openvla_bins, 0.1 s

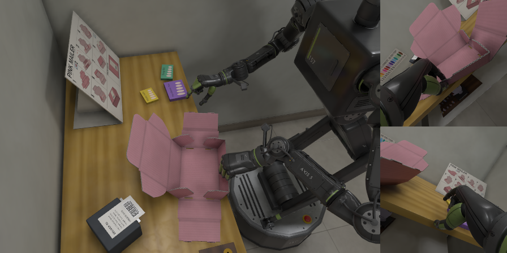R 20 -113 1236, -60 73 34, -73 -31 -61, 41, tips 15 8 125, 15 85 125, 6 43 74, -10 40 66, -22 40 59. L 118 160 1011, -25 63 74, 97 16 19, 0, tips 15 -41 124, 17 -52 125, 6 -45 64, -10 -42 57, -22 -41 51. Base. Camera 1680, 4 -64 -77

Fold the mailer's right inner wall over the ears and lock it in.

128 128 128 128 128 128 111 128 128 128 128 128 128 128 128 128 128 128 128 128 128 128 127 123 132 127 127 124 0 128 128 128 128 128 128 128 128 128 128 128 128 128 127 128 128 128 128
